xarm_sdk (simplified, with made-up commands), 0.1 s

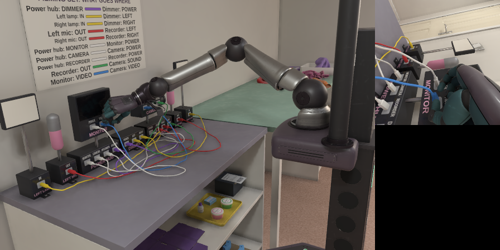R 721 336 169, 68 23 -70, 0 95 31, 7, tips 17 31 107, 18 63 108, 6 44 74, -10 40 66, -21 39 60. Base. Camera -189 1163 519, 53 -80 -30, -84 -54 -5
arm.set_servo_cartesian([720.7, 336.2, 169.0, 155.9, 40.4, 163.9])
arm.set_gripper_position(65)
arm.move_thumb(17.2, 31.0, 106.6)
arm.move_index(17.7, 63.1, 107.6)
arm.move_middle(6.3, 43.5, 74.4)
arm.move_ring(-9.9, 40.2, 65.9)
arm.move_little(-21.5, 39.4, 59.5)
base.move(0.0, 0.0, 0.0)

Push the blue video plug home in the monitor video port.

arm.set_servo_cartesian([721.2, 337.8, 160.9, 155.8, 40.5, 163.6])
arm.move_thumb(17.1, 30.8, 105.9)
arm.move_index(17.8, 63.4, 107.4)
arm.move_middle(6.3, 43.5, 73.8)
arm.move_little(-21.3, 39.4, 59.6)
base.move(0.2, 0.0, 0.0)
